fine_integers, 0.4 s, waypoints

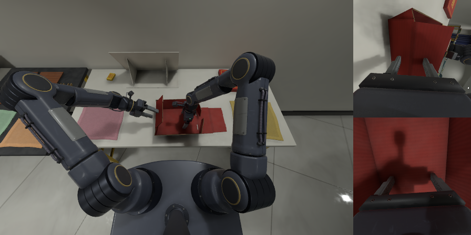R 464 -45 16, -1 20 -98, 100 4 0, 100. L 455 135 100, 3 -79 -61, 3 -61 79, 60. Base. Head 0 60. Camera 38 1 776, 50 0 -87, 0 -100 0
46407,-4487,1635,-20673,-21588,-2093,9962,45548,13528,9983,22301,436,165,5996,0,0,0,3,10448

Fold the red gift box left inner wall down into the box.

46268,-4374,497,-20665,-21520,-2162,9964,45686,12078,9899,24069,486,216,6294,2,4,-2,3,10437
